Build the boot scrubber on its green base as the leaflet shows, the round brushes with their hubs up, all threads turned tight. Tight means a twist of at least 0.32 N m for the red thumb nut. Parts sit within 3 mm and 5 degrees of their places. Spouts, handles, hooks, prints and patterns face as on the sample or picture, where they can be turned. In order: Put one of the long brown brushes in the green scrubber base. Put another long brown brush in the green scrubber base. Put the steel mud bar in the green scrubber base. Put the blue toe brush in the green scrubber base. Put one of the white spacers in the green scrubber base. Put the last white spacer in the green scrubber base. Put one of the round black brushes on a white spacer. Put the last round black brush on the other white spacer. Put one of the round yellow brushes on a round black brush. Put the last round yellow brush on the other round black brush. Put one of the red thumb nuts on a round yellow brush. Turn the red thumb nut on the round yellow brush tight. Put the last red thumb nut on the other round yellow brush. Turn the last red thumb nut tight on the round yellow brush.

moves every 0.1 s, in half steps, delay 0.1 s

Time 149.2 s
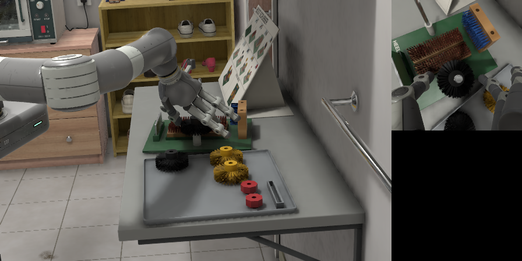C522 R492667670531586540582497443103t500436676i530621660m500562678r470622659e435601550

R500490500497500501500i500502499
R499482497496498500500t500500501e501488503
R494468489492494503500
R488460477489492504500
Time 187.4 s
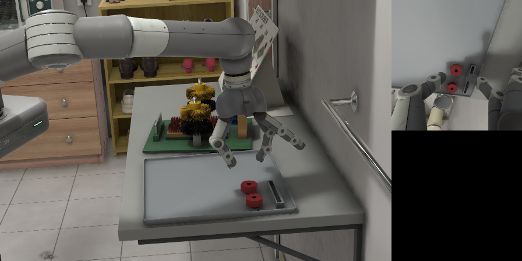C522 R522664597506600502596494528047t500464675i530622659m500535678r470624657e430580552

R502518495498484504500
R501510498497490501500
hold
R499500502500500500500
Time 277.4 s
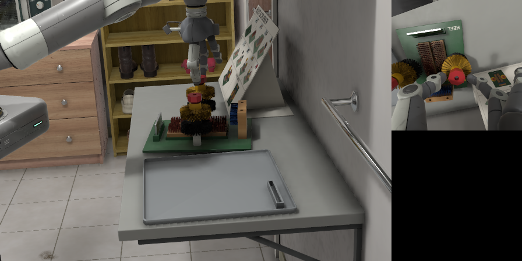C522 R496645716500600500517500599047t500464676i530624657m500534678r470625657e450572628

R501500498498406499500e499500502
R500498500500406500500
R500498500500408500500
R500498500500422500500e502500501
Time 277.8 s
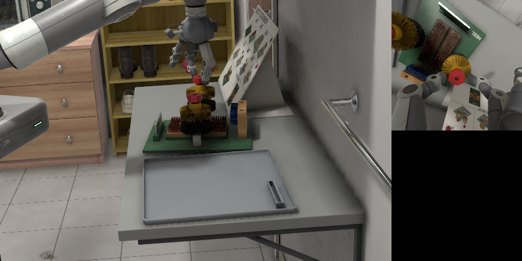C522 R496645716500600500447500585047t500464676i530624657m500534678r470625657e450572628

R500500500500440500500
R501500498500464500500
hold
hold
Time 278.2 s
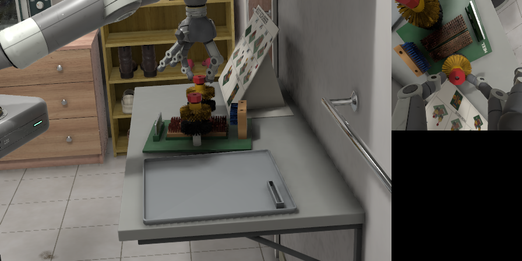C522 R496645716500600500419500558047t500464676i530624657m500534678r470625657e450572628

R500500500
Rt500502500m500497500
Rt500511500m500489500
Rt500512500m500488500
Rt500505499i500499501m500491498r500499501
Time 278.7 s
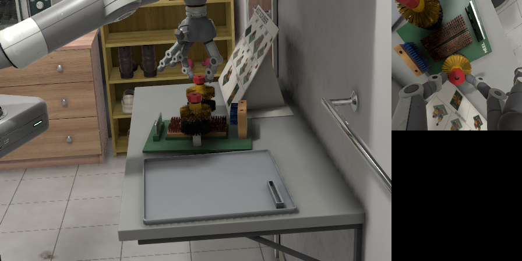C522 R496645716500600500419500558036t500469676i530624657m500529678r470625657e450572628

R500500500500502500500t500513495i500494505m500478491r500495504
R500500500500512500500t500523490i500493506m500462482r500493506
R500500500500528500500t500528488i500492506m500458478r500493506
R500498500500554500500t500529488i500492506m500456478r500492506e501504503
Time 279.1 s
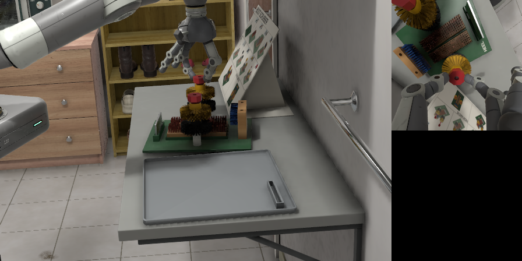C522 R495645716500600500423500564031t500472675i530619662m500526678r470620661e450572628

R500498500500578500500i500492506r500492506
R500498500500590500500i500492505r500492506
R500498500500594500500i500492505r500492505e502502501
R500500500500594500500i500492505r500493505
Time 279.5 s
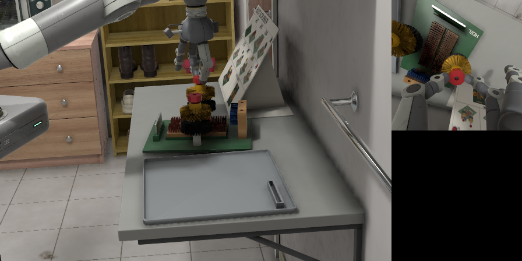C522 R495646716500600500473500596030t500472675i530609669m500526677r470611668e449572628

R500500500500594500500i500492505e503504499
R500500500500578500500i500492505r500496502
R500500500500552500500i500494503r500502499
R500500500500534500500r500502498
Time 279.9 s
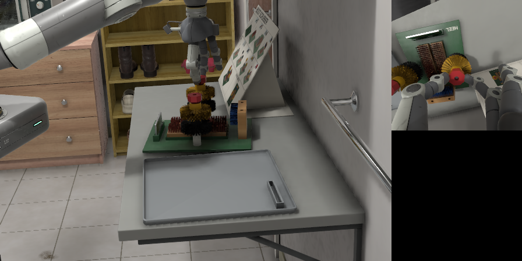C522 R496646716500600500535500594030t500472675i530600674m500526677r470604673e450573628

R500500500500528500500r500499500
R500500500500528500500i500498501r500498501e502506501
R500500500500528500500i500497501r500495503
R500500500500528500500
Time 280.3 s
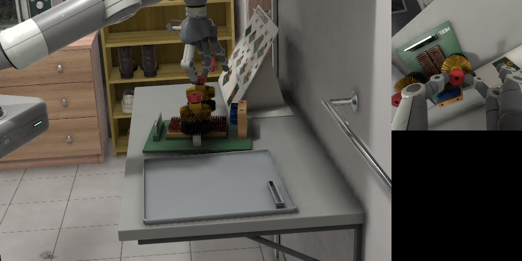C522 R496646716500600500555500583030t500472675i530597676m500526677r470604672e450573628

R500500500500528500500
R500500500500530500500
R500500500500530500500
R500500500500530500500
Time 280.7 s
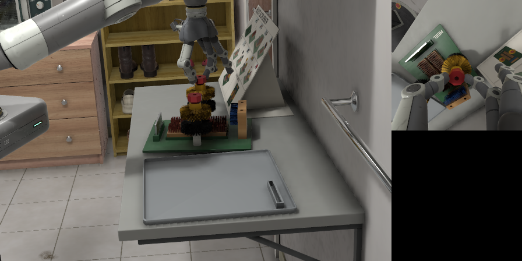C522 R496646716500600500572500569030t500472675i530594677m500526677r470601674e450573628

R500500500500530500500e503506499
R500500500500530500500
R500500500500530500500
R500500500500524500500
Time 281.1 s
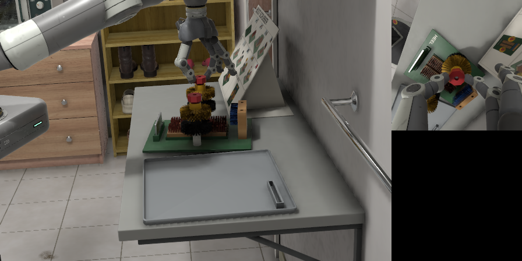C522 R496646716500600500585500552031t500472675i530594676m500526677r470601674e450573628

R500500500500518500500
R500500500500514500500
R500500500500512500500
R500500500500512500500
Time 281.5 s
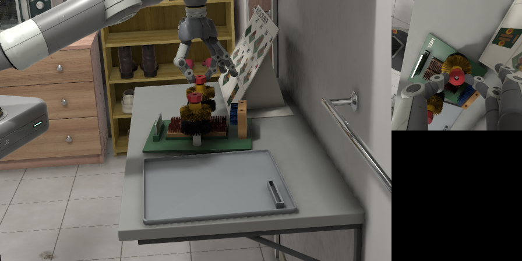C522 R496646716500600500591500542031t500472675i530594676m500526677r470601674e450573628

R500500500500512500500
R500500500500512500500
R500500500500500500500
hold
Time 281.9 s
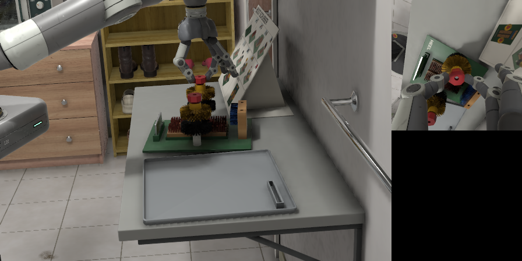C522 R496646716500600500593500537031t500472675i530594676m500526677r470601674e450573628

hold
hold
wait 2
R500500500500508500500
R500500500500512500500
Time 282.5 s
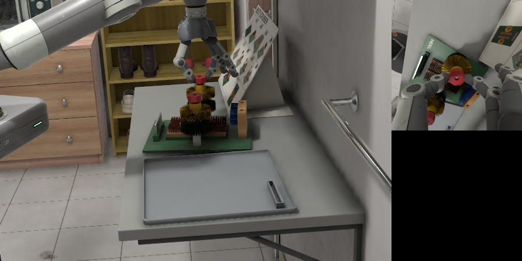C522 R496646716500600500592500539031t500472675i530594676m500526677r470601674e450573628

R500500500500512500500
R500500500500514500500
R500500500500514500500
R500500500500512500500
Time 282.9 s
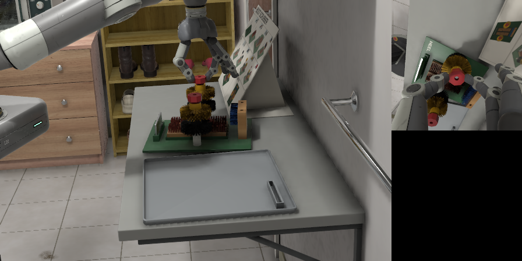C522 R496646716500600500595500532031t500472675i530594676m500526677r470601674e450573628

R500500500500510500500
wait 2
Rt500522492m500466486
Rt500508498m500488497
Rt500499500m500501500
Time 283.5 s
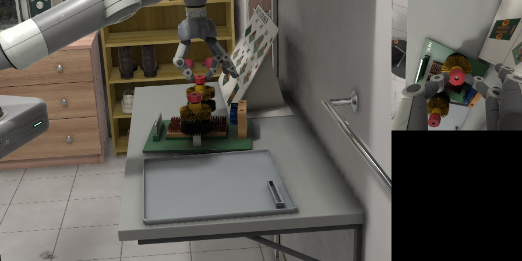C522 R495646716500600501596500529031t500472675i530594676m500526678r470601674e450573628

Rt500498500m500502500
Rt500497500m500502500
Rt500496500m500503500
Rt500489500i500515492m500511500r500512493
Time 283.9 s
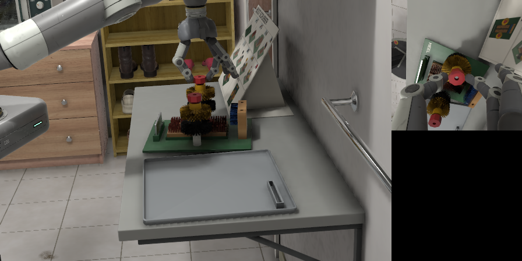C522 R496646716500600500596500527038t500468675i530594676m500529678r470601674e450573628

Rt500489500i500520489r500514491
Rt500493500i500522486m500507500r500512492
Ri500517488r500506496
Ri500511491r500513489
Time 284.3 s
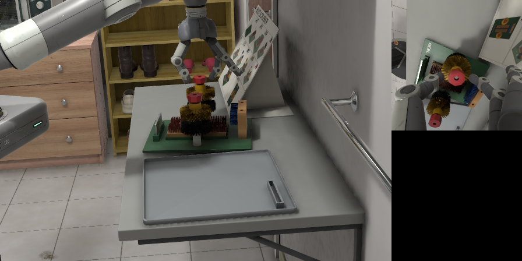C522 R496646716500600500596500527057t500459675i530615665m500539678r470612668e450573628

Ri500507495r500511491
R500498500r500508493
R500490500
R498480499r500502498
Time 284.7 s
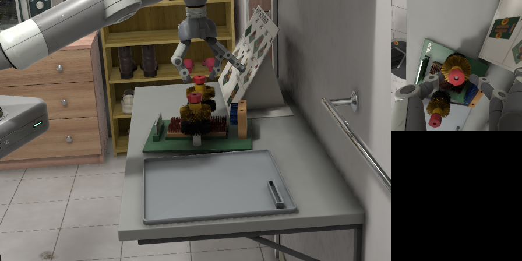C522 R496645716500600500596500527057t500459675i530624657m500539678r470623658e450573628

R498464499
R499450497
R489448491e490476493
R477452483e490474478
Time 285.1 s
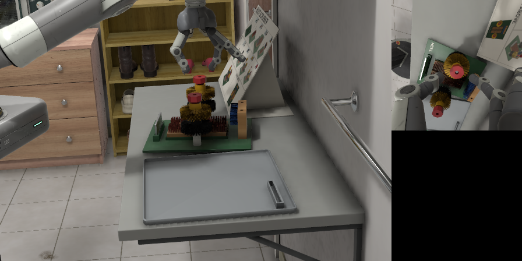C522 R495637715500600500596500527057t500459675i530624657m500539678r470625657e448569628

R463466471e492472459
R450480461e491472446
R444488458e489474441
R444490458e488476442
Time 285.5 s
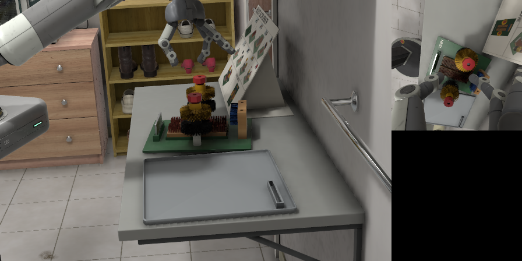C522 R486630708501600501596499527057t500459675i530624657m500539678r470625657e446563619

R448492460e487480449
R454492465e488484458
R469494476
R480496485
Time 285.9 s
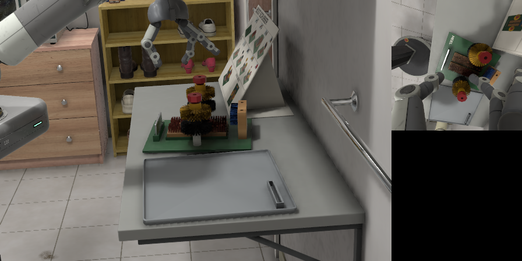C522 R475628700501600501596499527057t500459675i530624657m500539678r470625657e443558607

hold
hold
hold
hold
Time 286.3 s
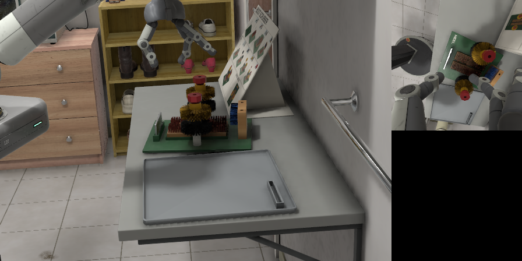C522 R474628699500600501596499527057t500459675i530624657m500539678r470625657e442557605

R498500499
hold
hold
hold
hold
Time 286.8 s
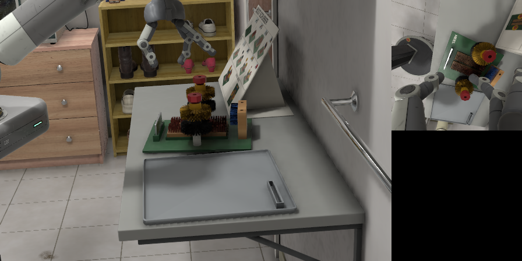C522 R474628699500600500596500527057t500459675i530624657m500539678r470625657e442557605

hold
hold
hold
hold
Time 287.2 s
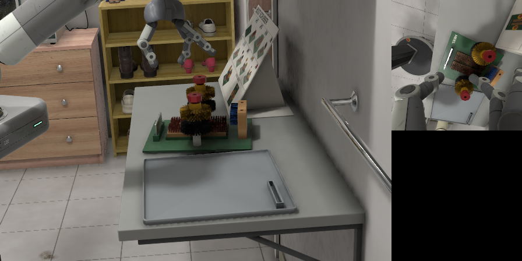C522 R474628699500600500596500527057t500459675i530624657m500539678r470625657e442557605

hold
hold
hold
hold
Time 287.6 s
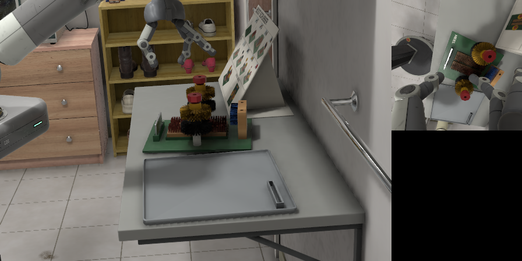C522 R474628699500600500596500527057t500459675i530624657m500539678r470625657e442557605

done
